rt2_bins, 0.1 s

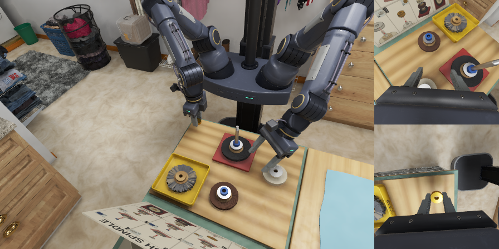R 458 -81 70, 0 0 -100, -100 0 0, 29. L 574 198 102, 40 -41 -82, -71 -70 0, 71. Base. Camera 1016 240 752, -56 -38 -74, -44 89 -12

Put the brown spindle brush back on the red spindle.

0 128 128 128 128 128 128 253 143 119 126 128 128 129 1 128 128 128
